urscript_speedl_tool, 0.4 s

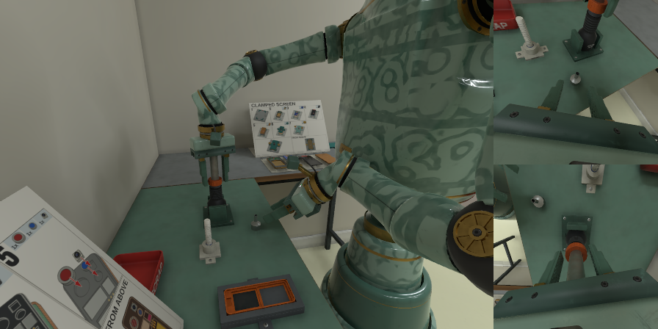R -94 254 604, 0 100 0, -89 0 -46, 50. L 58 314 520, -70 64 33, 43 0 90, 46. Base. Camera 374, -1 33 94, 100 2 0

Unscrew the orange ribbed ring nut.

speedl(in_tool([0.001, 0.001, -0.002, 0.00, 0.00, 0.01]), a=5) # right
rq_move(231) # right
speedl(in_tool([0.000, 0.000, 0.000, 0.00, 0.00, 0.00]), a=5) # left
rq_move(148) # left
set_base([0.000, 0.000, 0.000])
